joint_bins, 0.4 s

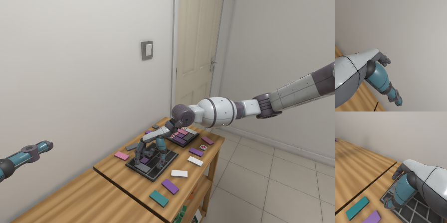R joints 41 42 -40 101 50 -47 41, 691 -127 68, -5 51 -86, 100 10 0, 48, tips 22 13 151, 21 110 155, 9 54 92. L joints 39 22 2 102 63 -49 58, 814 227 384, 36 -93 -9, -93 -37 8, 119, tips 21 13 152, 30 -130 154, 6 -130 154. Torso joints 526. Camera 455 361 596, 27 -85 -46, -95 -31 2

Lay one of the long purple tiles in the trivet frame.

140 133 112 122 176 126 63 63 130 135 118 130 117 114 128 128 128 128 128 128 128 128 128 128 255 128 128 128 128 128 128 128 128 128 128
